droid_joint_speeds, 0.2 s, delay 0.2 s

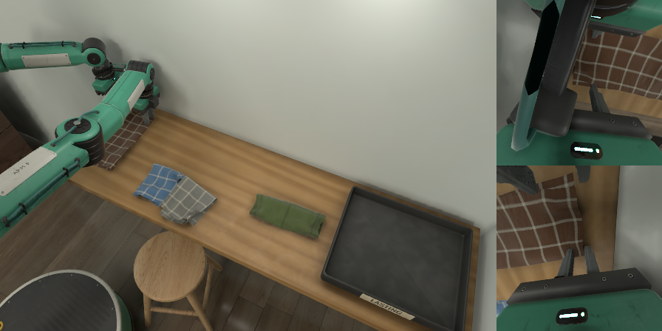R joints 77 -8 -88 19 -94 81 105, 777 -8 14, -6 6 -100, 98 21 -5, 22. L joints 79 17 -88 58 86 -78 -38, 752 97 59, 3 -12 -99, -98 -20 0, 43. Torso joints 683. Base. Camera 234 -809 927, 50 33 -80, 55 -83 0

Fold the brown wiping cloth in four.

[-0.01, 0.15, -0.02, 0.32, -0.02, -0.02, 0.16, 0.94, 0.00, 0.00, 0.00, -0.01, 0.00, 0.00, 0.00, 0.61, 0.000, 0.000, 0.000, 0.00]
